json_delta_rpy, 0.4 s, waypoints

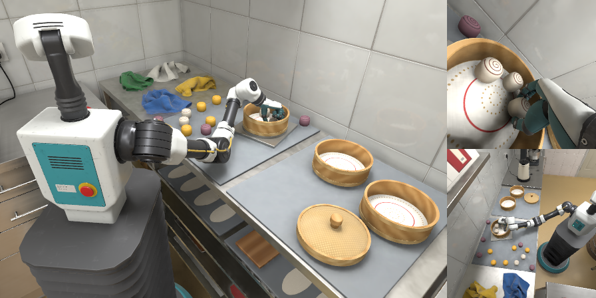R 550 -562 73, -14 -24 -96, 52 -85 13, 37, tips 15 20 124, 24 73 125, 6 72 125, -10 42 58, -21 41 53. Base. Camera -636 -420 759, 81 6 -58, 8 -100 1

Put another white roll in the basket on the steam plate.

{"arm": {"position": {"x": -0.4, "y": 0.1, "z": -2.3}, "grip": 0.44, "thumb": {"thumb_x": -0.1, "thumb_y": -3.5, "thumb_z": 0.1}, "index": {"index_x": 0.1, "index_y": 3.5, "index_z": 0.1}, "middle": {"middle_x": 0.0, "middle_y": 3.4, "middle_z": 0.0}, "ring": {"ring_x": -0.1, "ring_y": -0.6, "ring_z": 0.5}, "little": {"little_x": 0.7, "little_y": -0.8, "little_z": 0.9}}, "base": {"forward": -0.1, "left": 0.0, "turn_left": 0.0}}
